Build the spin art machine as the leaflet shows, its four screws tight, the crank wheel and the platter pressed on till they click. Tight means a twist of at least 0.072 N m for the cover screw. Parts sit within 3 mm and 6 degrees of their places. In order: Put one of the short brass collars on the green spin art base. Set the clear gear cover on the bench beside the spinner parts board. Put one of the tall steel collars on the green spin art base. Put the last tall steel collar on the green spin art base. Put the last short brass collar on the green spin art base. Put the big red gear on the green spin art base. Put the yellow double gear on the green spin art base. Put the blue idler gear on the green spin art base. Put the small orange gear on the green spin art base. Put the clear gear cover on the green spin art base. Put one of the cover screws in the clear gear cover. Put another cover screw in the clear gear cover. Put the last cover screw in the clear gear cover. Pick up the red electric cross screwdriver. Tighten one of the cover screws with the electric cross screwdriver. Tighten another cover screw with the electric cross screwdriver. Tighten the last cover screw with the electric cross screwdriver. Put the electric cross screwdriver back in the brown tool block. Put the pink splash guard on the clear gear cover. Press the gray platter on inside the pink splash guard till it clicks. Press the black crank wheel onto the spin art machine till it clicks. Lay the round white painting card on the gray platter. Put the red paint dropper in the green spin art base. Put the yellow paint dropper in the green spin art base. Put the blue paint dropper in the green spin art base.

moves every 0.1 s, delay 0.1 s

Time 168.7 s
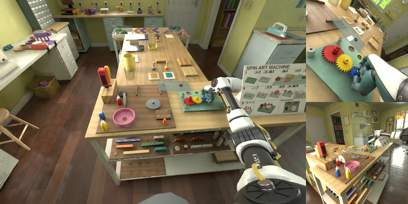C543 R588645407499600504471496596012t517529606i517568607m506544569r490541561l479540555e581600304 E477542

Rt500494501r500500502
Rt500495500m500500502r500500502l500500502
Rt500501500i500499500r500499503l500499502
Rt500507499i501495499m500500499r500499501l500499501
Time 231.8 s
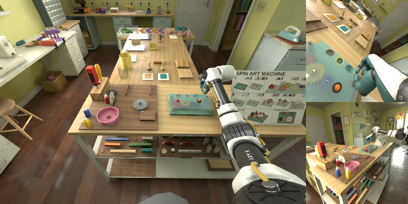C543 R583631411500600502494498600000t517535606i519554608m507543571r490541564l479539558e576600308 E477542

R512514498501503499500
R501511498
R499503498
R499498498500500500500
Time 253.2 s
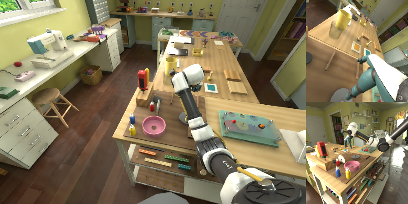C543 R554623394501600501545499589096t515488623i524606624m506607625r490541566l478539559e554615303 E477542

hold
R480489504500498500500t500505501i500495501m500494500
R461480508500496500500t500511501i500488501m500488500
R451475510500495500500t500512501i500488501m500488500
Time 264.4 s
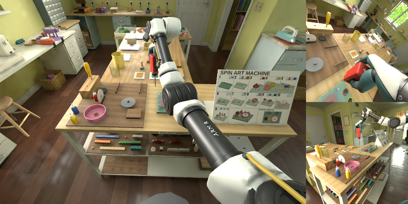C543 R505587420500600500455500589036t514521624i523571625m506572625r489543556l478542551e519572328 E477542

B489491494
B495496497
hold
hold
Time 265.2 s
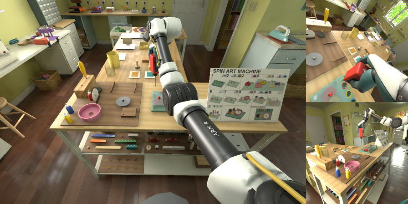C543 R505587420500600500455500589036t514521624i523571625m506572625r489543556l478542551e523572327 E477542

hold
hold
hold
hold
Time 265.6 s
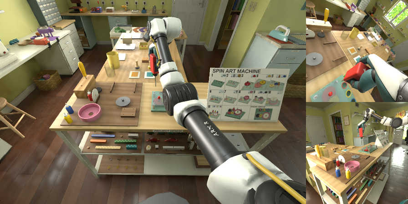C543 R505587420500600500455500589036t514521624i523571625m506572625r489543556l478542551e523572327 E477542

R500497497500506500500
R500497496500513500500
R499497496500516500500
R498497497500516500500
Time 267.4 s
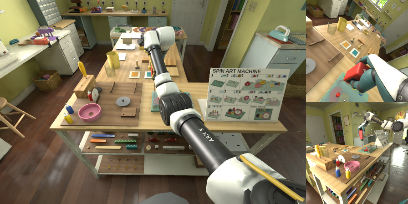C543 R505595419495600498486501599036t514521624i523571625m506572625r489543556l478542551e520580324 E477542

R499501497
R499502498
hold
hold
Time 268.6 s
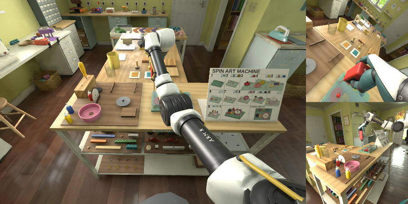C543 R505596420494600499486500599036t514521624i523571625m506572625r489543556l478542551e520581325 E477542

hold
hold
hold
hold
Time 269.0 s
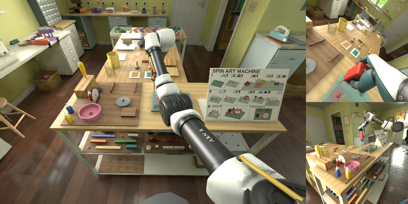C543 R505596420494600499486500599036t514521624i523571625m506572625r489543556l478542551e520581325 E477542

hold
hold
Rt504534488
hold
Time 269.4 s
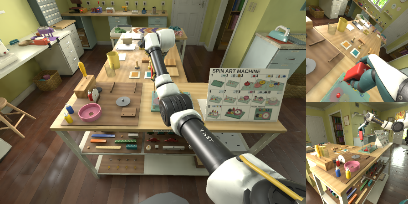C543 R505596420494600499486500599036t514521624i523571625m506572625r489543556l478542551e520581325 E477542

R500505498
hold
R499505498
R499505498
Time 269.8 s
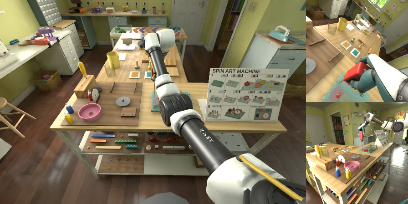C543 R505596420494600499486500599036t515521624i523571625m506572625r489543556l478542551e520581324 E477542

hold
hold
hold
hold
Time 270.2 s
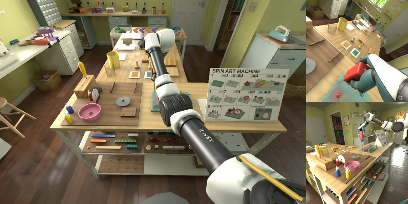C543 R505597420494600499486500599036t515521624i523571625m506572625r489543556l478542551e520581324 E477542

R499505498
hold
hold
hold
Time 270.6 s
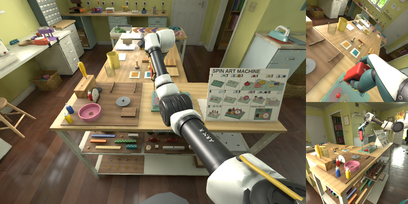C543 R505597420494600499486500599036t515521624i523571625m506572625r489543556l478542551e520581324 E477542

hold
hold
hold
hold
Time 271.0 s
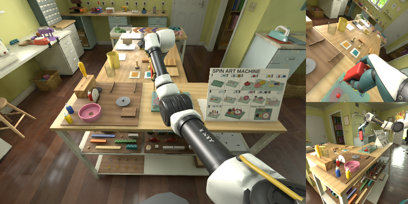C543 R505597420494600499486500599036t515521624i523571625m506572625r489543556l478542551e520581324 E477542

hold
hold
hold
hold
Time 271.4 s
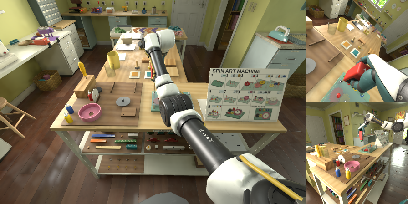C543 R505597420494600499486500599036t515521624i523571625m506572625r489543556l478542551e520581324 E477542

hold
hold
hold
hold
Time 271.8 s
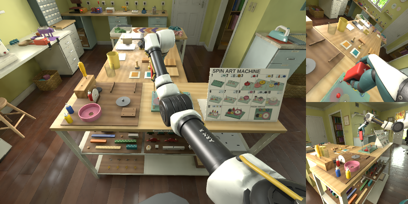C543 R505597420494600499486500599036t515521624i523571625m506572625r489543556l478542551e520581324 E477542

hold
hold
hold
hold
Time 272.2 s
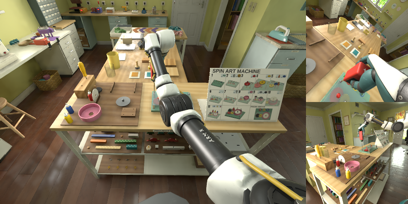C543 R505597420494600499486500599036t515521624i523571625m506572625r489543556l478542551e520581324 E477542

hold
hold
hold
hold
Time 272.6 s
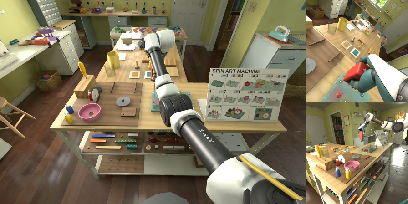C543 R505597420494600499486500599036t515521624i523571625m506572625r489543556l478542551e520581324 E477542

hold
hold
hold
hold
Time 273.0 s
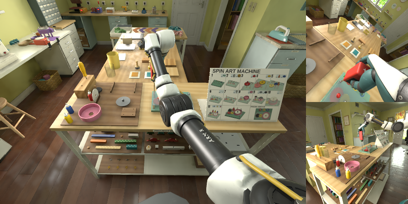C543 R505597420494600499486500599036t515521624i523571625m506572625r489543556l478542551e520581324 E477542

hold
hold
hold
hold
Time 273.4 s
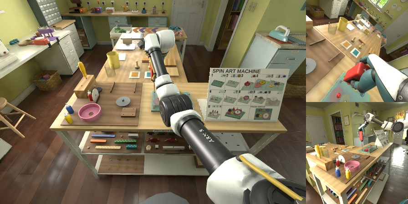C543 R505597420494600499485500599036t513521624i523571625m506572625r489543556l478542551e520581324 E477542

R500503498
hold
hold
Rt509534489
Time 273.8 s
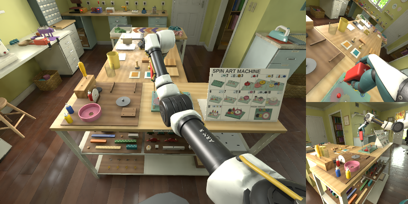C543 R505597420494600499485500599036t511521624i524570625m507572625r489543556l478542551e521581324 E477542

R501503498
hold
hold
Rt512535489i497485496
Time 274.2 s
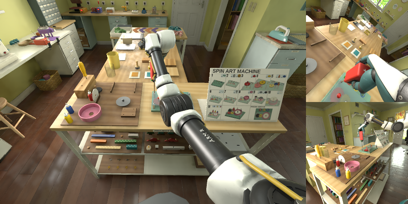C543 R505597419494600498484501599035t510520624i524569625m507572625r489544556l478542551e521581324 E477542

hold
Rt514535489m498483494
R502501498
R502499498t515536488
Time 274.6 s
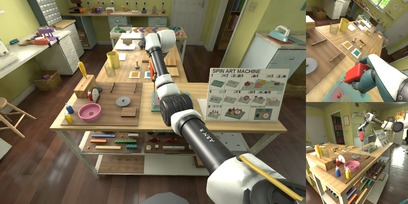C543 R505597419493600498483501599035t509520624i524569625m508572625r489544556l478542551e521581324 E477542

R501498498
hold
Rt516536488
hold
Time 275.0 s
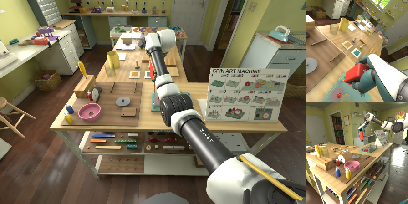C543 R505597419494600498483501599035t510520624i524569625m508572625r489544557l478542551e521581324 E477542

hold
R501497499501497499500t517536487
R501496499501492499500
R501495499500489499500
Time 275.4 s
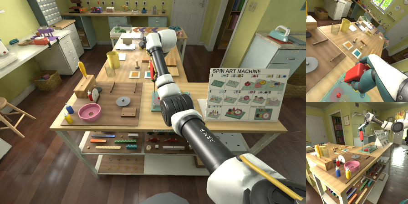C543 R505597419494600498478501598036t512520624i524569625m508572625r489543557l478542551e521581324 E477542

R500494499500489500500
R499494498501491500500
R499494498501494500500i498483495
R499494498500496500500
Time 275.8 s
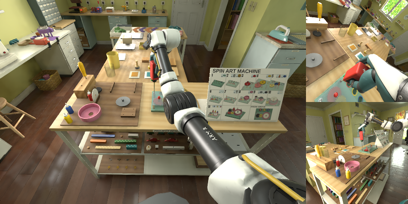C543 R505597419495600497463500593036t518520624i523571626m507571625r489543556l478542551e524580325 E477542

R498494498500498500500
R498494497500498500500t507535488
R499494497500498500500
hold
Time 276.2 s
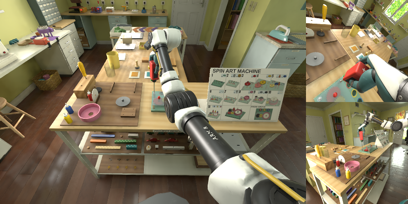C543 R505597419495600497458501591036t519520624i523571626m507571625r489543556l478542551e524579325 E477542

R500493498
Rt505535488m499485494
hold
Rt504535488
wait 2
R499493497500500500500t503534488
R499493497500499500500
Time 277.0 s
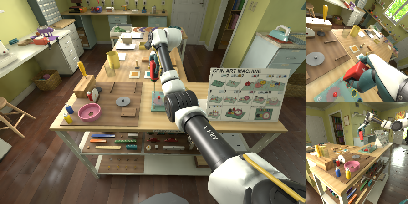C544 R505597419495600497458501591036t519520624i523572626m506571625r489543556l478542551e524578325 E477542

R499494497500498500500
hold
Rt500534488
R500499499
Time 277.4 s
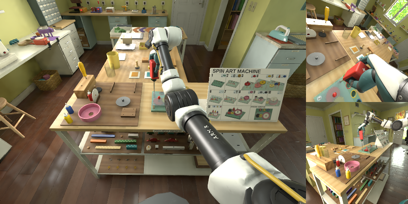C543 R505596419495600497456500590035t520520624i522572626m506570625r489543556l478542551e524577326 E477542

hold
hold
Rt500534489
hold
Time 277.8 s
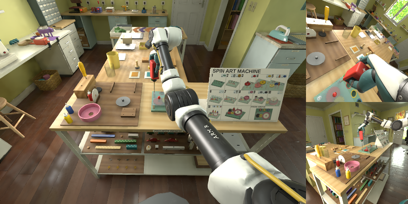C543 R505596419495600497456501590036t519520624i522572626m506571625r489543556l478542551e524577326 E477542

hold
R499487494
R499478488t500534489
R498478475
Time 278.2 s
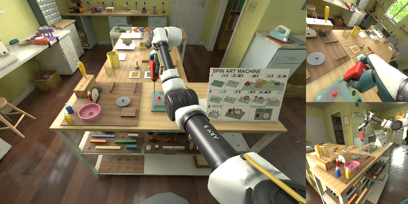C543 R505595418495600496456501590036t517520624i522571626m506571625r489543556l478542551e524577326 E477542

R498486462
R497490454500501500500
R497490450
R498495455499501500500
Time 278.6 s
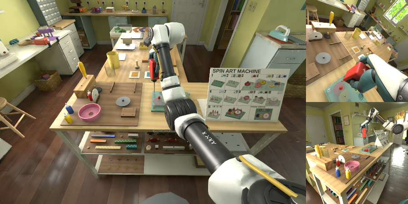C543 R504589405495600498457500590036t516520624i522571625m506571625r489543556l478542551e525588322 E477542

R498507472
R499512489
R499508497t501535488i500483495
hold
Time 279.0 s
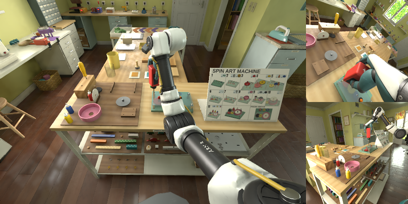C543 R504591394495600497458500591036t515520624i522571625m506571625r489543556l478542551e525597318 E477542

hold
hold
hold
hold
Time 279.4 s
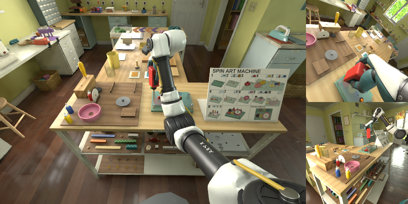C543 R504592393495600497457501590036t513520624i524571625m507572625r489543556l478542551e525598317 E477542

hold
R500503499
R500509498500500501500t504534488
R500509498
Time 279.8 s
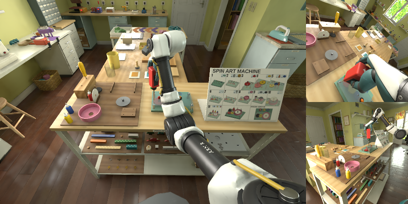C543 R504593393495600497457501590036t513520624i524571625m507572625r489543556l478542551e525598317 E477542

R500505498
R499503498
R499502498t505534488
R499501499
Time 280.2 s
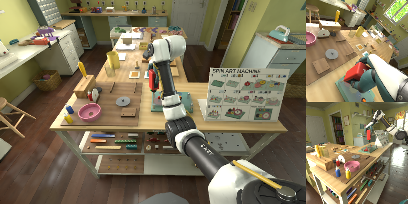C543 R504596393494600497457500590036t513520624i524571625m507572625r489543556l478542551e526601316 E477542

R500502499
hold
R499503499
R499504499
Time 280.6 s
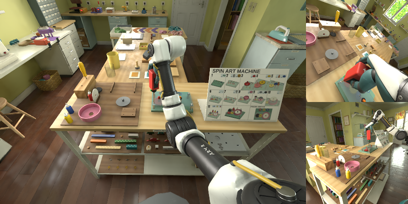C543 R504596394494600497457500590036t514520624i524571625m507572625r489543556l478542551e526601316 E477542

R499506498
hold
hold
Rt505534489i498483495
